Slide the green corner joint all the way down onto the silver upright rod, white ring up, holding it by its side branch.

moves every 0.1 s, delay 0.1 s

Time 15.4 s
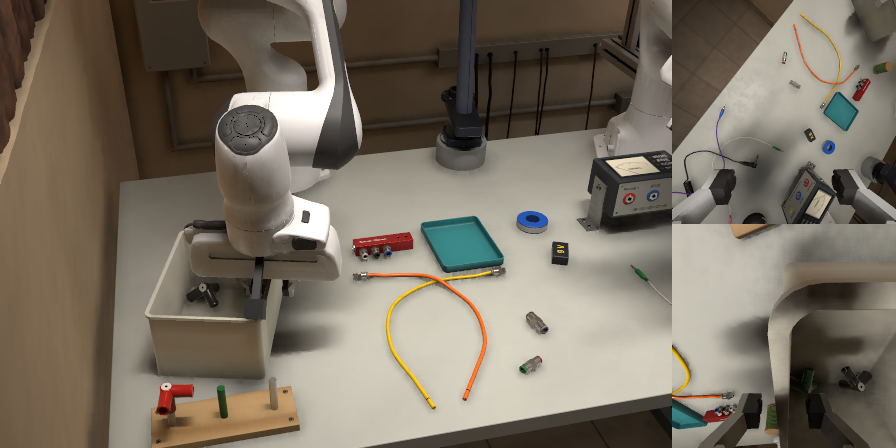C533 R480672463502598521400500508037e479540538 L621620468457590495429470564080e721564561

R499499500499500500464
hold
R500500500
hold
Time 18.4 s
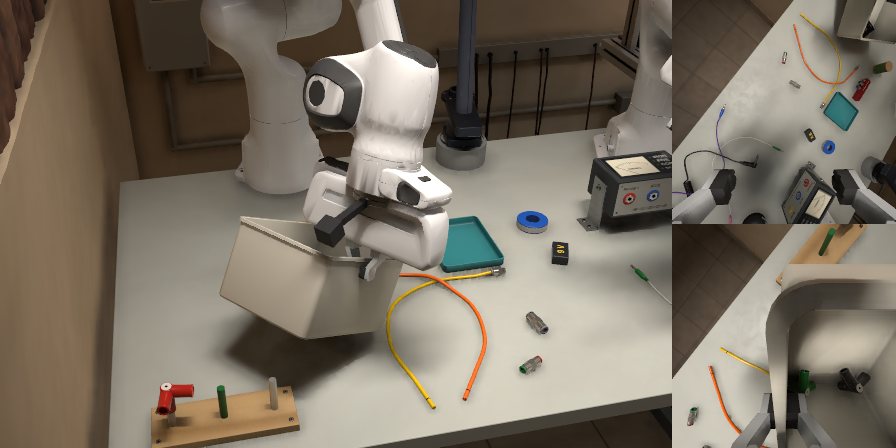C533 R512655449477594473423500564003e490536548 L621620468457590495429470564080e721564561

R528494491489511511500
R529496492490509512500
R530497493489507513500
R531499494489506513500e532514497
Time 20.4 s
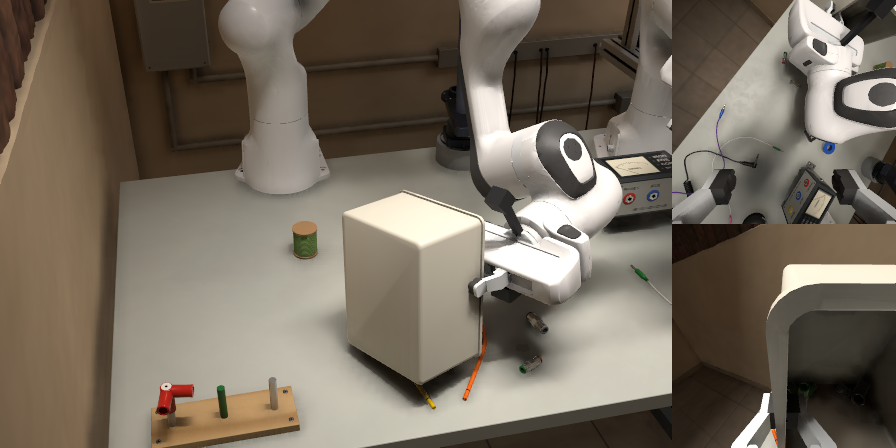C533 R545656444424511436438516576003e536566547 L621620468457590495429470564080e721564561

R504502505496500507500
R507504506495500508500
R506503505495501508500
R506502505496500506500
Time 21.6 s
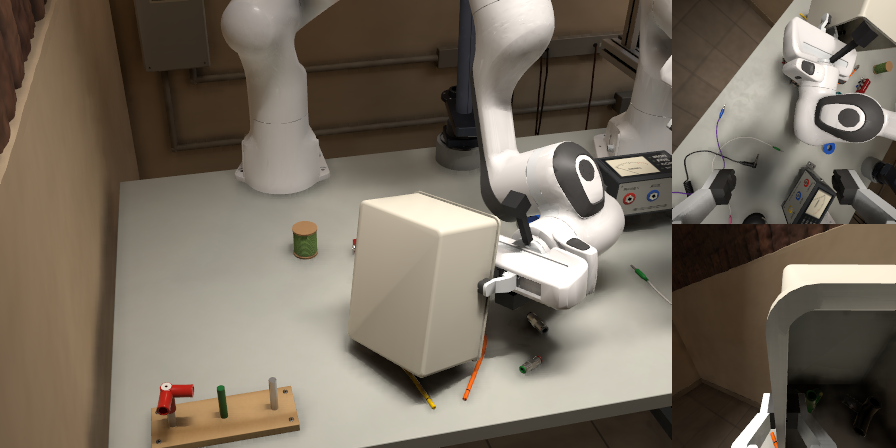C533 R548658447424494436436515575003e542574549 L621620468457590495429470564080e721564561

hold
hold
hold
hold
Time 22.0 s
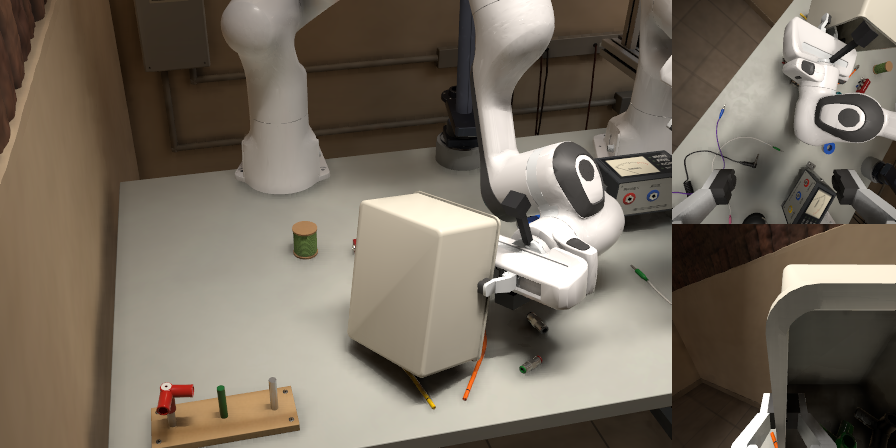C533 R548658447424494436436515575003e542574549 L621620468457590495429470564080e721564561

hold
hold
hold
hold
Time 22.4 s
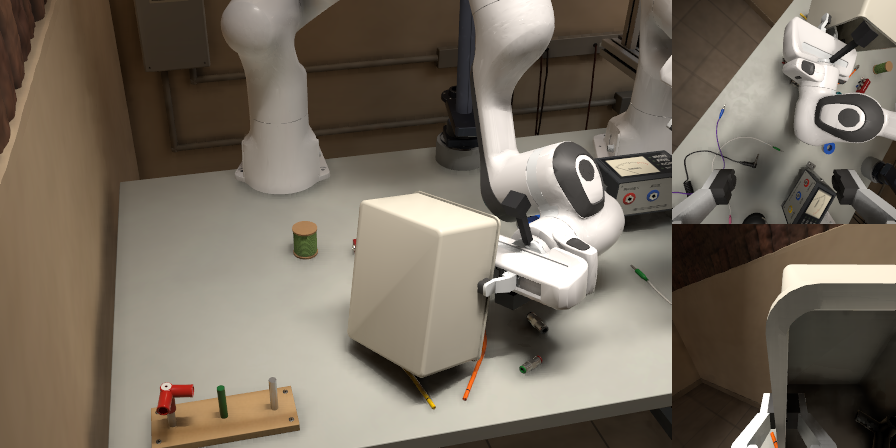C533 R548658447424494436436515575003e542574549 L621620468457590495429470564080e721564561

hold
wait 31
R496496497502500498500
R492493494505500496500
R489490491506500494500
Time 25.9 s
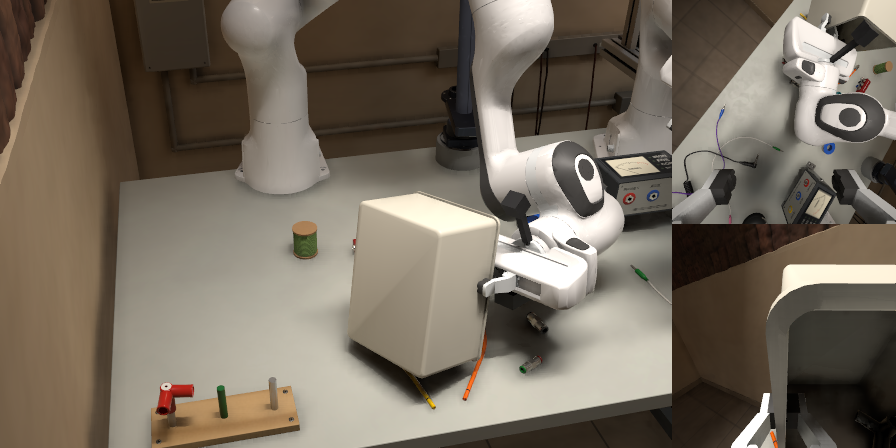C533 R548658447424496436436515575003e542573549 L621620468457590495429470564080e721564561

R489491492506500493500
R491491493505500494500
R494494495504500496500
R497497497
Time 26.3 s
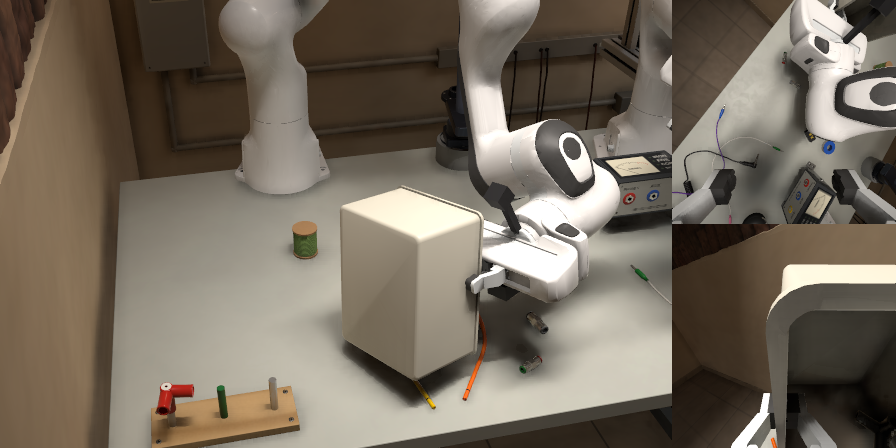C533 R543654443424509436437515576003e536565547 L621620468457590495429470564080e721564561

hold
hold
hold
R499492500500501496500
R497484500500501490500
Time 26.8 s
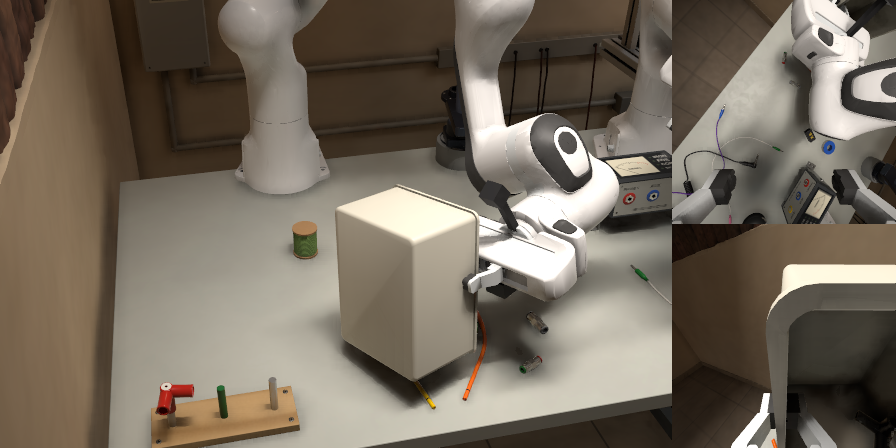C533 R542653442424512436438515577003e534563547 L621620468457590495429470564080e721564561

R495476499500500486500
R494474499500500484500
R494474498501501482500
R494476498503502482500
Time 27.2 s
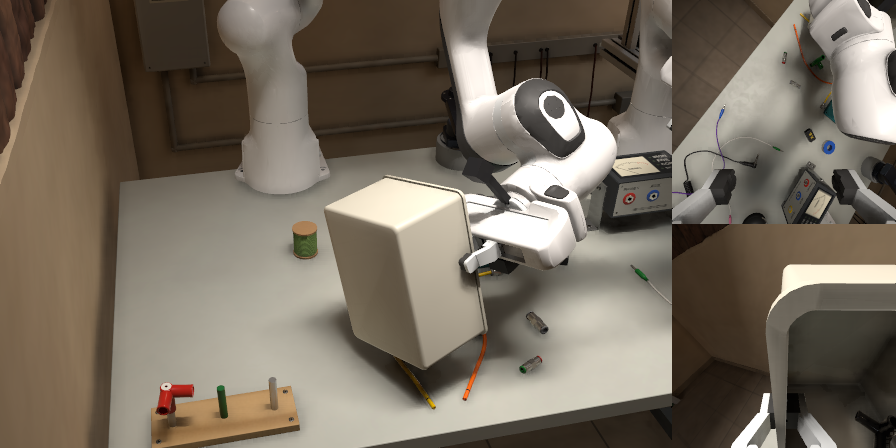C533 R541644442428526436442529576003e525552549 L621620468457590495429470564080e721564561

R494479498503502483500
R494482498503502485500
R494487498503502489500
R496491499503501492500
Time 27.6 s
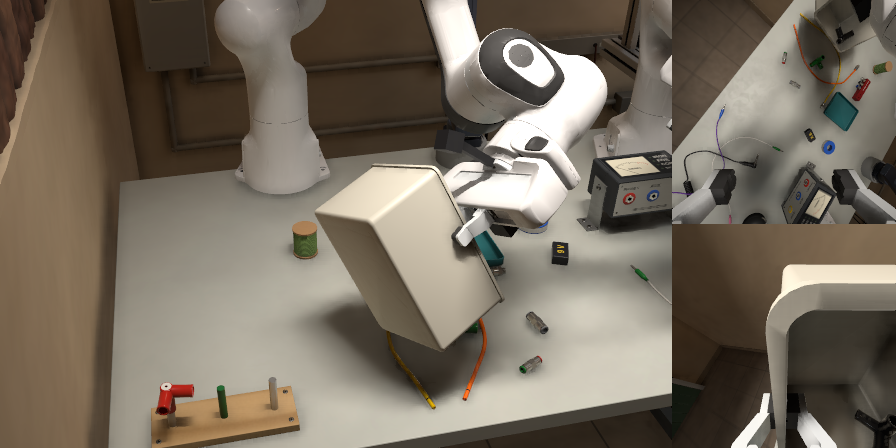C533 R538635441436547439454540579003e513542552 L621620468457590495429470564080e721564561

R499495500
hold
R500500500
R499500500500500500500
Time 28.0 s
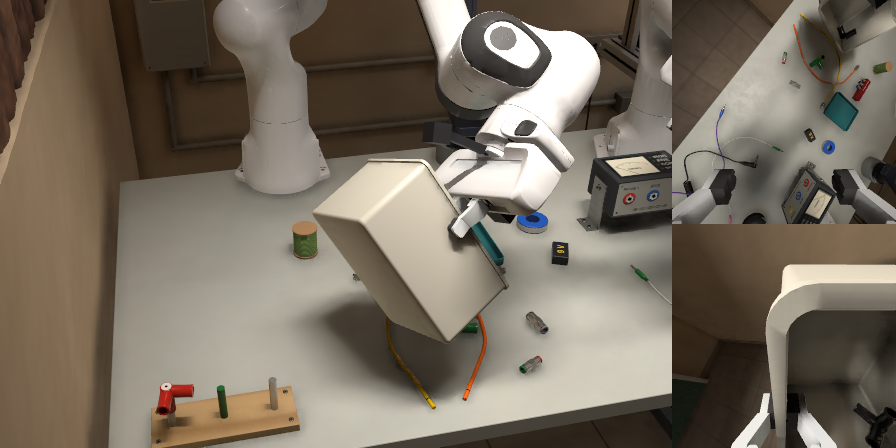C533 R537633441440554441458542581003e509540552 L621620468457590495429470564080e721564561

R500499500
R500499500
hold
hold
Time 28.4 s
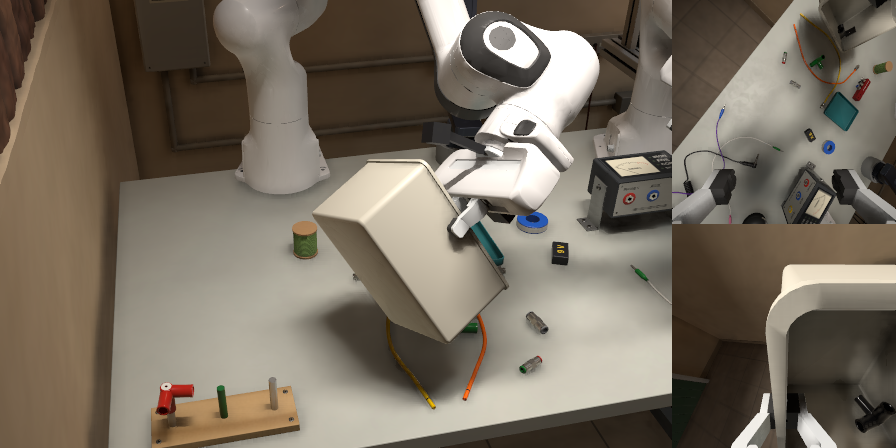C533 R537633441440554441458542581003e509540552 L621620468457590495429470564080e721564561

hold
R499502500504498499500
R497504501507495498500
R496505501510493496500
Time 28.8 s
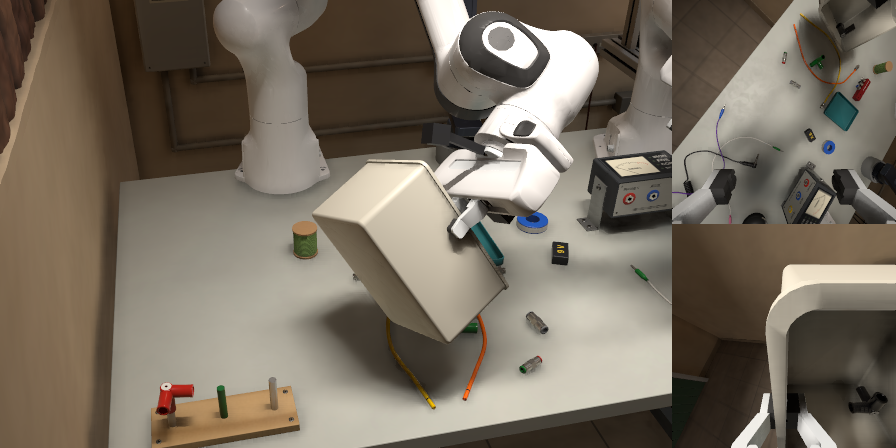C533 R537634441441556441458540581003e509540552 L621620468457590495429470564080e721564561

R496506501513491494500
R495507501514490494500
R496507501513490494500
R496507501513491494500
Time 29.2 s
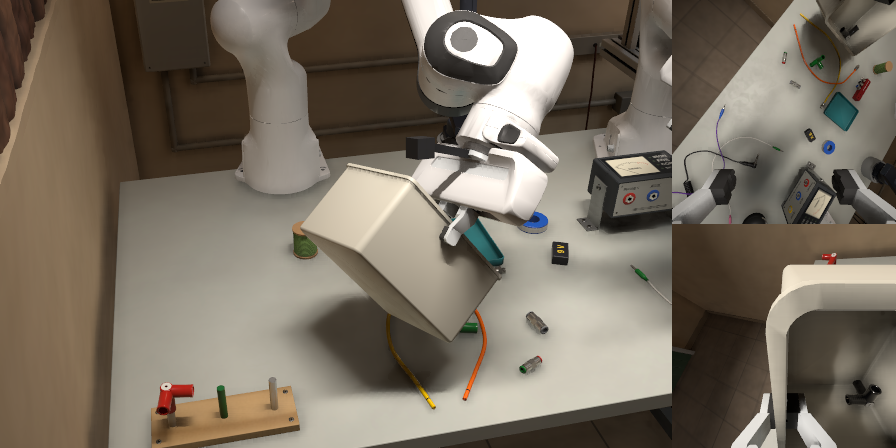C533 R535637442453570446449529581003e503538552 L621620468457590495429470564080e721564561

R495506501514491494500
R495506501514491493500
R496506502513491493500
R495507502513491494500
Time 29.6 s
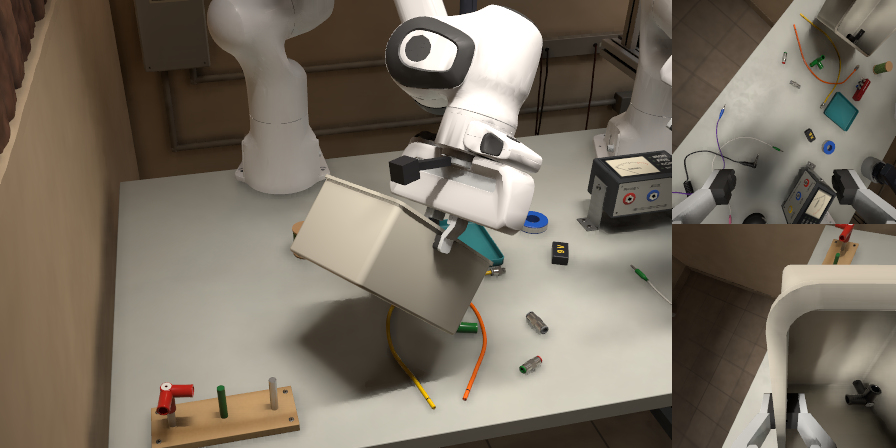C533 R533640442469584456440518578003e498536551 L621620468457590495429470564080e721564561

R495508502513490494500
R495508502513490494500
R496509503514491495500
R497509504514491495500
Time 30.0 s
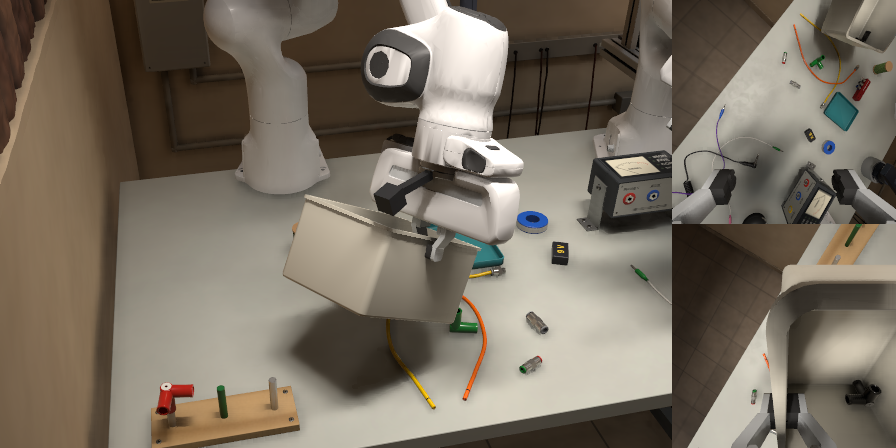C533 R531644443483594470430510570003e495537549 L621620468457590495429470564080e721564561

R496509504513490495500
R495508503513490495500
R496509503513490494500
R496509504513490494500
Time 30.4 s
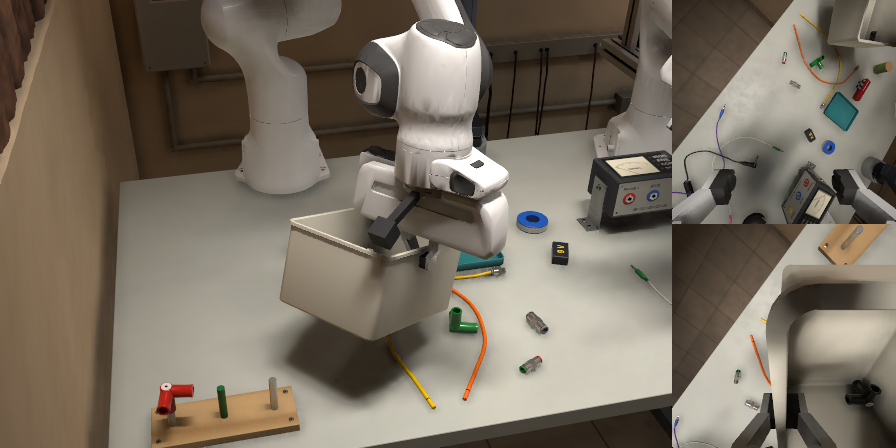C533 R529648445495599489420503560003e494538545 L621620468457590495429470564080e721564561

R496509504514490495500
R496508503514491495500
R496508503514492495500
R497505501515494498500
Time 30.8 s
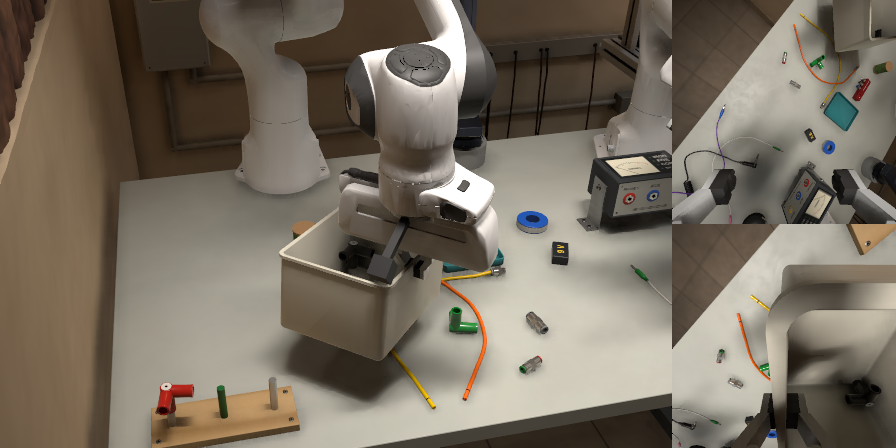C533 R528652447505599509412500547003e492541539 L621620468457590495429470564080e721564561

R499502499516496501500
R500498498517498500500e506518479
R499495497518500499500
R498494497517500497500
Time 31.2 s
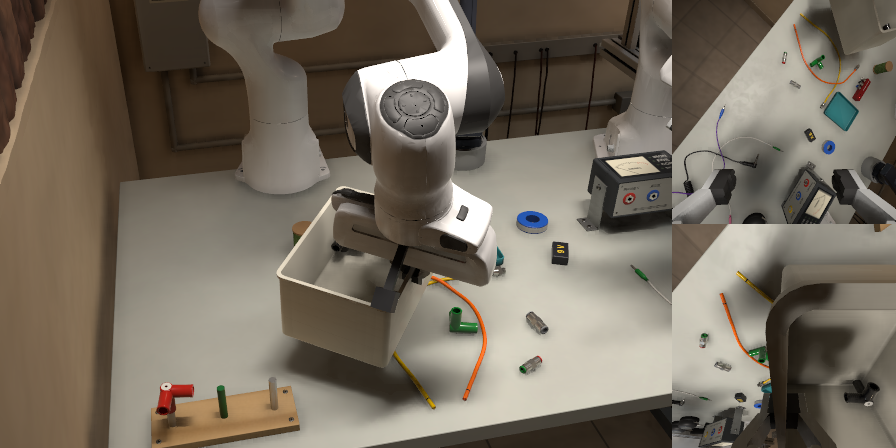C533 R527653447506594533408492540003e493547531 L621620468457590495429470564080e721564561

R498494497515501496500
R499495497511501496500
R499497499508501497500
hold
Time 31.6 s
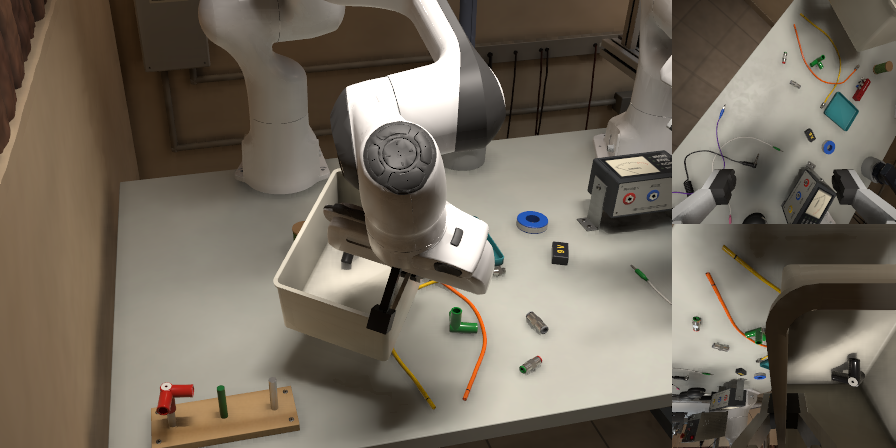C533 R527651445512584552408489538003e493555523 L621620468457590495429470564080e721564561

R499499499502500501500
hold
hold
hold
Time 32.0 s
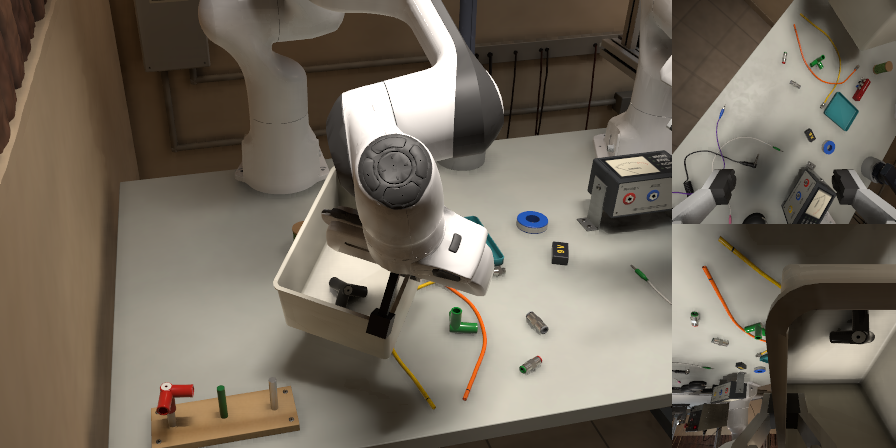C533 R527651445513582555408489538003e492557521 L621620468457590495429470564080e721564561

R500500501497500503500
R501500501493499506500
R502499502490498509500
R502499503488498511500
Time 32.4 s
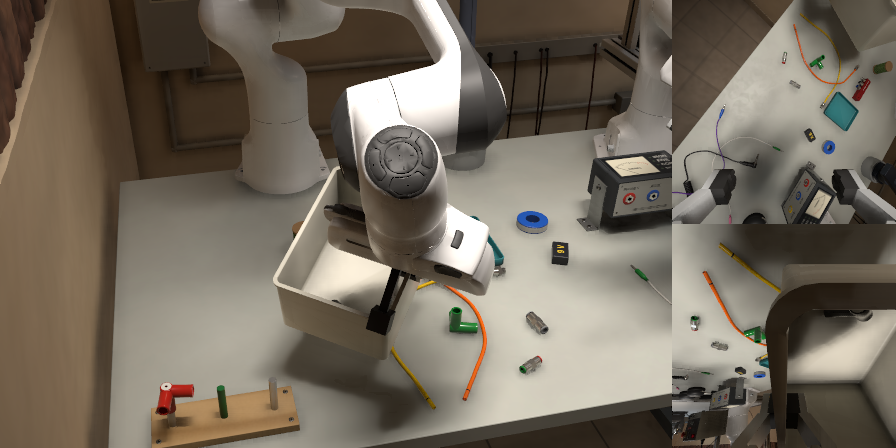C533 R527651445509586551408487538003e493555523 L621620468457590495429470564080e721564561

R502498502486498512500
R502498502486498513500
R502499503486498513500
R502499503486497512500
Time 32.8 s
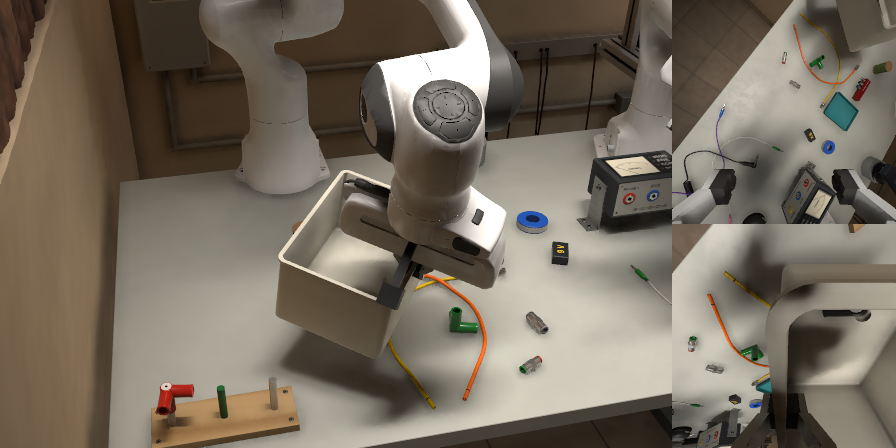C533 R527651446493594533410479539003e496548531 L621620468457590495429469564080e721564561

R502498502487497512500
R502498502487498512500
R502499503487498511500
R502498503488498511500
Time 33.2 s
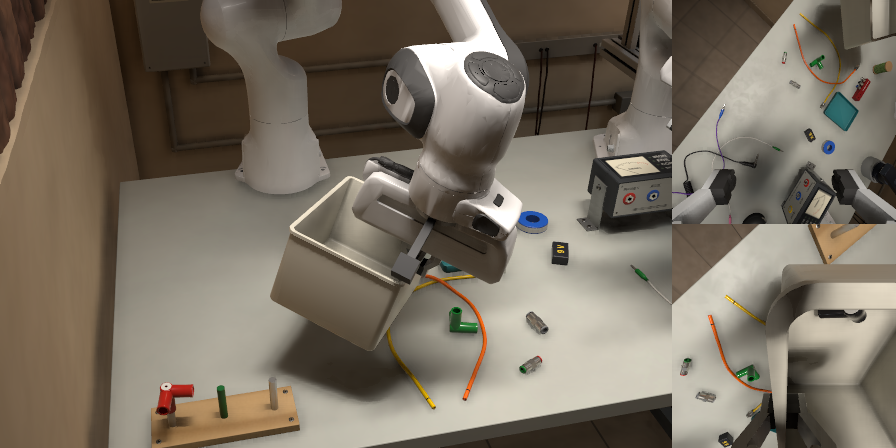C533 R528651447475596512413472541003e499544538 L621620468457590495429469564080e721564561

R502498502491498509500
R501499501494499506500
R499501500500500501500
R500503500505500496500
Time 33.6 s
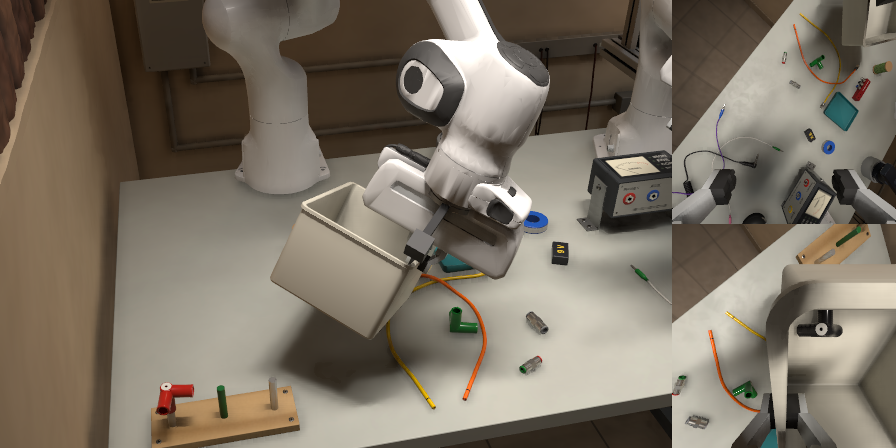C533 R529650448463593498416468544003e500542542 L621620468457590495429469564080e721564561

R499505499508501493500
R499506499510502491500
R499506498511502491500
R499505498510501492500
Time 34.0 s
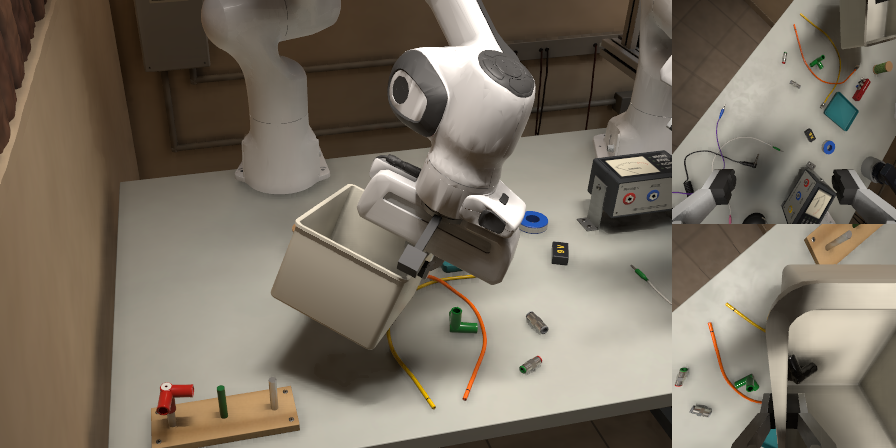C533 R528653448473596508413472542003e499543539 L621620468457590495429470564080e721564561

R499504499507501494500
R499502499505501496500
hold
R499500500501500500500
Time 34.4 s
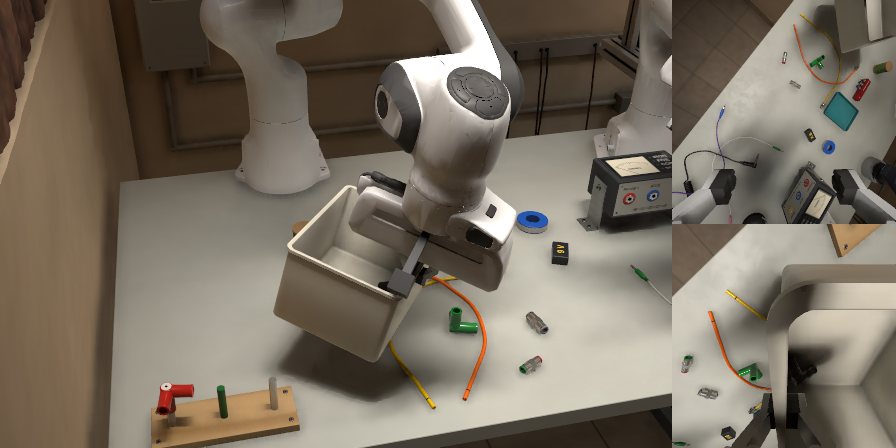C533 R528655447484597519411477540003e498546535 L621620468457590495429470564080e721564561

hold
hold
R499496500500500496500
R497493500501500491500
